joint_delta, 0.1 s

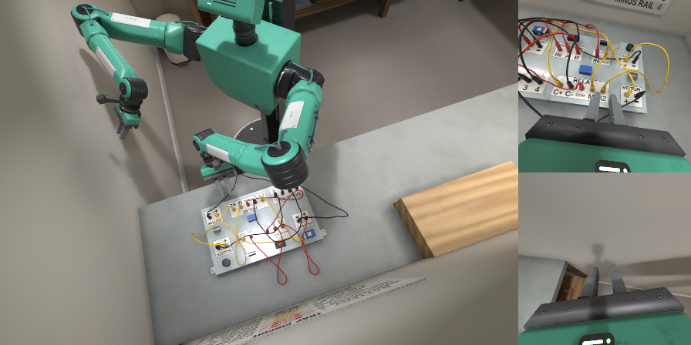R joints 123 60 -114 135 -120 87 98, 536 -304 211, 65 -27 -71, -39 -92 0, 22. L joints 116 20 -120 125 -104 100 149, 506 163 121, 45 55 -70, 76 -65 -2, 18. Torso joints 553. Base. Camera 650 506 1033, -28 -28 -92, -54 84 -10

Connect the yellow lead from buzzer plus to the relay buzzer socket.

R499500500501499500501500 L551505531501556513470504 B500500500
